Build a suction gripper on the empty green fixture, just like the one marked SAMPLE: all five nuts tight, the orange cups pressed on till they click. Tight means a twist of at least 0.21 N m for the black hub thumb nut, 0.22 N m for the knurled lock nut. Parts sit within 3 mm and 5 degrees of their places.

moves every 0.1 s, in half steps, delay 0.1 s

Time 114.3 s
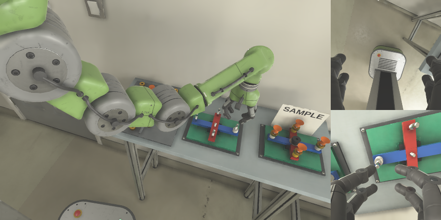C548 R564650380501600501414500551030t519477646i518523646m482523647r482477646e498601344 L391637412500600500600500501126t518574647i518426647m482426647r482574647e358597346

R399494529500506502500
R396510528500506502500
R396516528500506502500
R397518529500506502500
R397518529500506502500
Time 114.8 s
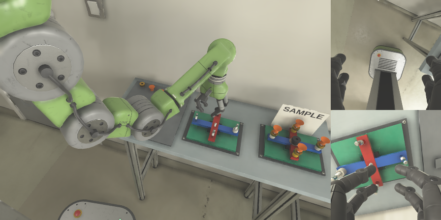C548 R539650388501600501417501555030t519477646i518523646m482523647r482477646e482609342 L391637412500600500600500501126t518574647i518426647m482426647r482574647e358597346

R395520530500506502500
R397518529500506502500
R397518529500506502500
R397518529500506502500
R399518529500506502500
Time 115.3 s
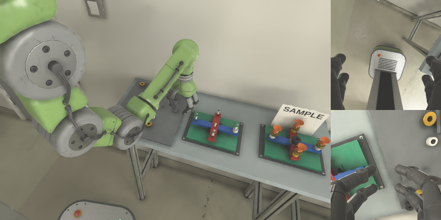C548 R513655396501600500420501560030t519477646i518523646m482523647r482477646e467615339 L391637412500600500600500501126t518574647i518426647m482426647r482574647e358597346

R401518529500506502500
R408516526500506502500
R419516522502504502500
R443518514
R468520507502502500500
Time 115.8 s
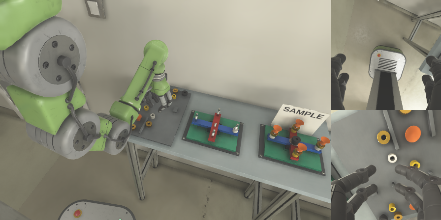C548 R490660403500600500423500564030t519477646i518523646m482523647r482477646e458619336 L391637412500600500600500501126t518574647i518426647m482426647r482574647e358597346

R487514502
hold
hold
hold
hold
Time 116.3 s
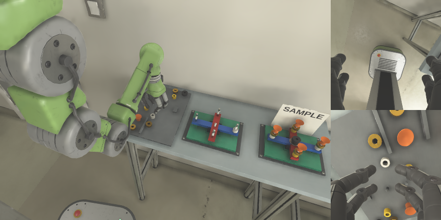C548 R488663404500600500423500564030t519477646i518523646m482523647r482477646e457620336 L391637412500600500600500501126t518574647i518426647m482426647r482574647e358597346

R502514498
R504530501
R502540500
R500540500t500502500i500498500m500497499r500502500
R498534498t500504500i500496500m500495499r500504500
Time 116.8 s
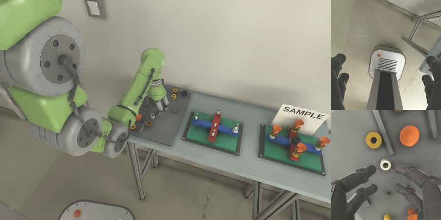C548 R488669404500600500423500564029t519477646i518523646m482523647r482477646e457621335 L391637412500600500600500501126t518574647i518426647m482426647r482574647e358597346

R498522498t500504500i500496500m500495500
Rt500504500i500496500m500496500r500504500
R498502498t500504500i500496500m500496500r500504500
Rt500504500i500496500m500496500
Rt500504500i500496500m500496500r500504500
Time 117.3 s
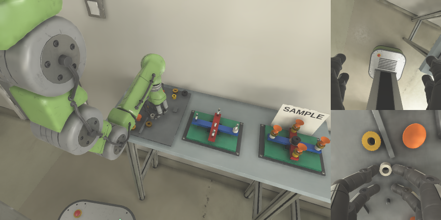C548 R488673404500600500423500564017t519483646i518517646m482516646r482483646e456622334 L391637412500600500600500501126t518574647i518426647m482426647r482574647e358597346

Rt500499500i500501500m500496500r500504500
Ri500501500m500496500
Rm500496501r500504501
Rm500496500r500504500
R500496498m500495500r500504500
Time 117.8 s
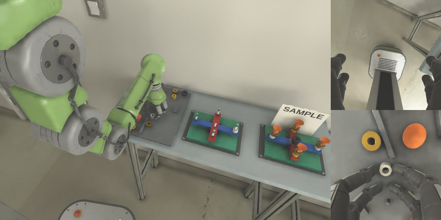C548 R488673404500600500423500564019t519482647i518518647m482511647r482487647e456622334 L391637412500600500600500501126t518574647i518426647m482426647r482574647e358597346

R500492498m500494500r500505500
R500486498r500505500
R498484500r500505500
Rt500503499i500496499m500496498r500504498
Rt500508498i500488496m500488494r500511495
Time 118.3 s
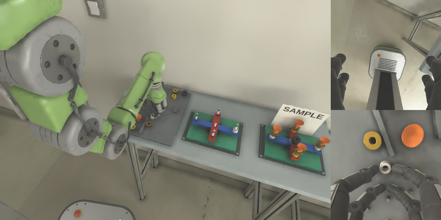C548 R488671404500600501423500564019t519483647i518518647m482506647r482492647e457622334 L391637412500600500600500501126t518574647i518426647m482426647r482574647e358597346

R498498498t500504500i500495500m500498499r500503499
Rt500503501i500497501r500503500
Rt500497501i500505502m500510500r500492500
Rt500490501i500510501m500515500r500487500
Rt500485500i500514500m500516499r500485499
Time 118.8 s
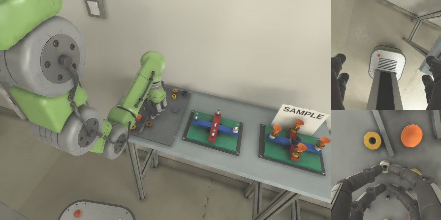C548 R488671404500600500423500564014t519485646i518515647m482512647r482488647e457622335 L391637412500600500600500501126t518574647i518426647m482426647r482574647e358597346

Rt500487500i500509500m500511500r500489500
Rt500496500i500504500
Rt500502500
hold
hold
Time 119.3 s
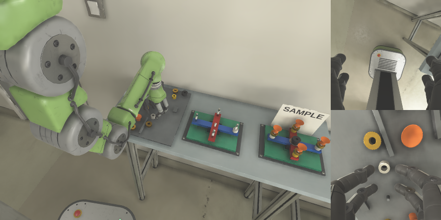C548 R488671404500600500423500564032t519476647i518523647m482523647r482477647e457622335 L391637412500600500600500501126t518574647i518426647m482426647r482574647e358597346

Rt500501500
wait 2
R500504498
R502510498t500502500i500497500m500497500r500503500
R503512496t500505500i500495500m500495500r500505500
R501510496i500495500m500495500
Rt500505500i500495500m500495500r500505500
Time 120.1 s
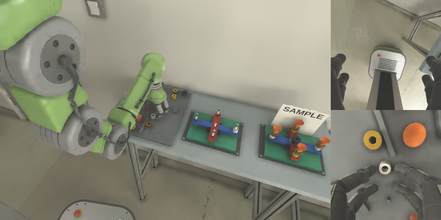C548 R489673404500600500423500564026t519479646i518521647m482521647r482479647e457622334 L391637412500600500600500501126t518574647i518426647m482426647r482574647e358597346

Rt500505500i500495500m500495500r500505500
Rt500505500i500495500m500495500r500505500
Rt499500500i500499500m500495500r500505500
Rt500499500m500495500r500505500
R500500500m500495500r500505500
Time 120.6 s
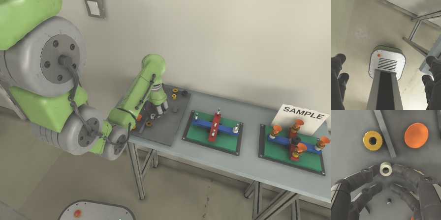C548 R489673404500600500423500564017t518484647i518517647m482514647r482486647e457622334 L391637412500600500600500501126t518574647i518426647m482426647r482574647e358597346

Rm500495500r500505500
Rm500495500r500505500
Rm500495500r500505500
R498498498t500505499i500494498m500495498r500504498
R498496498t500510496i500486495m500489494r500511494
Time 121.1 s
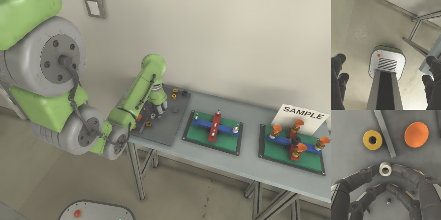C548 R489673404500600500423500564018t518483647i518517647m482507647r482493647e457622334 L391637412500600500600500501126t518574647i518426647m482426647r482574647e358597346

R498492498t500514494i500479491m500482490r500517490
R500488498t500514494i500479491m500483490r500518490
R500484498i500479491m500482491
Rm500483491
hold
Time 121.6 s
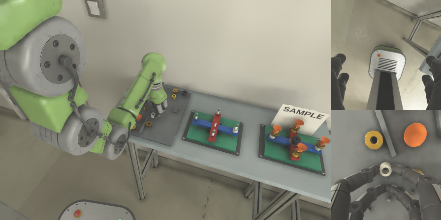C548 R489671404500600500423500564014t518485646i518515646m482505646r482494645e457622334 L391637412500600500600500501126t518574647i518426647m482426647r482574647e358597346

hold
R498498500
R498496498
R503486496
R511474496
R532468489
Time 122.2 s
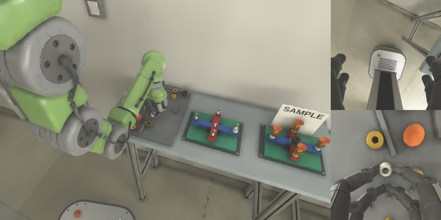C548 R489669404501600501423500564014t518485646i518515646m482505646r482494645e457622335 L391637412500600500600500501126t518574647i518426647m482426647r482574647e358597346

R556468483
R575466479
R585464476
R588464475
R588464475
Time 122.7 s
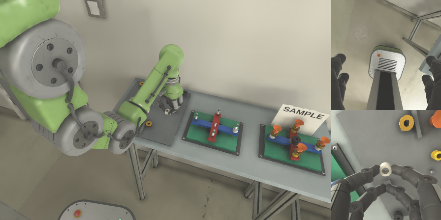C548 R506661399500600501423499564014t518485646i518515646m482505646r482494645e462619337 L391637412500600500600500501126t518574647i518426647m482426647r482574647e358597346

R588464475
R588464475
R579468477
R569476480
R545490486
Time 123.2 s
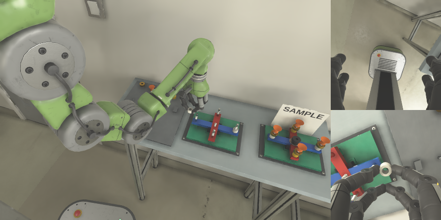C548 R528653393500600501423499564014t518485646i518515646m482505646r482494645e474613342 L391637412500600500600500501126t518574647i518426647m482426647r482574647e358597346

R524504492
R507506495
hold
hold
hold
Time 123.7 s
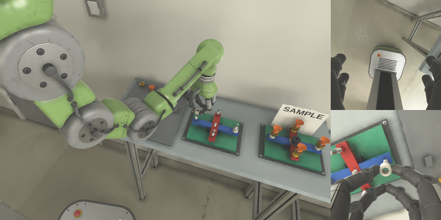C548 R534653392500600500423500564014t518485646i518515646m482505646r482494645e478612343 L391637412500600500600500501126t518574647i518426647m482426647r482574647e358597346

R498502500
R498504500
R496504499
R496506499
R496510497
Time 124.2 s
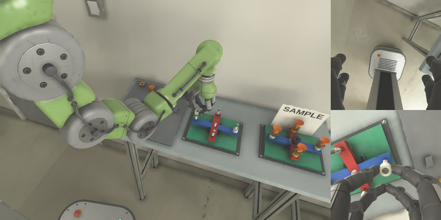C548 R533654392500600500423500564014t518485646i518515646m482505646r482494645e477612343 L391637412500600500600500501126t518574647i518426647m482426647r482574647e358597346

R498512498
R498520498
R498526500
R498530500
R498528498
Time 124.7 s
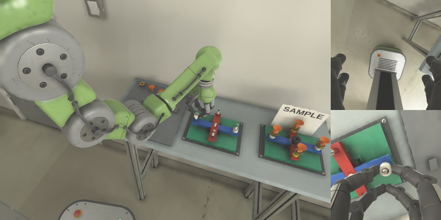C548 R533661392500600500423500564014t518485646i518515646m482505646r482494645e477614342 L391637412500600500600500501126t518574647i518426647m482426647r482574647e358597346

R498524498
R496518497
R496510497
hold
hold
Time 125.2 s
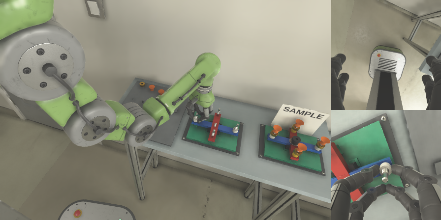C548 R533665392500600500423500564014t518485646i518515646m482505646r482494645e476615341 L391637412500600500600500501126t518574647i518426647m482426647r482574647e358597346

hold
R498500500
R498502500t500510496i500484493m500487493r500513493
Rt500504499i500494498m500495498r500505498
Rt500499500i500501500m500501500r500499500
Rt500499500i500501500m500501500r500499500
